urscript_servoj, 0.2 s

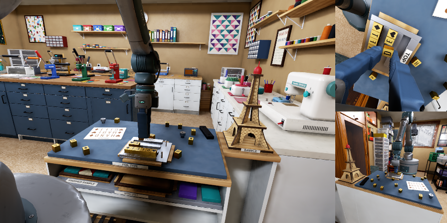R joints -4 35 113 -3 37 77, 506 23 78, -9 -3 -100, 94 32 -9, 21. Torso joints 206. Base. Camera 11 -259 340, 89 35 -30, 38 -92 3
servoj([-0.0619, 0.6036, 1.9775, -0.0442, 0.6469, 1.3377])
rq_move(194)
set_torso([0.206])
set_base([0.000, 0.000, 0.0000])

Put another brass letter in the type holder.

servoj([-0.0440, 0.6093, 1.9904, -0.0329, 0.6344, 1.4083])
rq_move(200)
set_base([0.000, 0.000, 0.0001])
